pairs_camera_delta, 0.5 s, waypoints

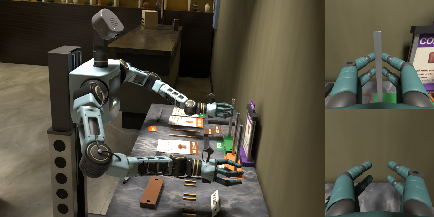R 272 235 1227, 99 12 -9, -12 32 -94, 33, tips 18 -25 130, 19 25 131, -19 25 131, -19 -25 131. L 368 13 1819, 99 8 -7, -10 37 -93, 6, tips 18 8 130, 19 -14 131, -19 -12 131, -19 10 130. Base. Camera 782, 5 -94 -34

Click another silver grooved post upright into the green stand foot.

R: position x=-1 y=+0 z=+0 grip=+1 thumb thumb_x=+0 thumb_y=+0 thumb_z=+0 index index_x=+0 index_y=+1 index_z=+0 middle middle_x=+0 middle_y=+0 middle_z=+0 ring ring_x=+0 ring_y=+0 ring_z=-1 | L: position x=-1 y=+2 z=+3 rotation rx=+0.0 ry=+0.2 rz=-0.3 grip=-6 thumb thumb_x=+0 thumb_y=-17 thumb_z=-10 index index_x=+0 index_y=+27 index_z=-16 middle middle_x=+0 middle_y=+27 middle_z=-17 ring ring_x=+0 ring_y=-26 ring_z=-17 | base forward=+0 left=+0 turn_left=+0.0
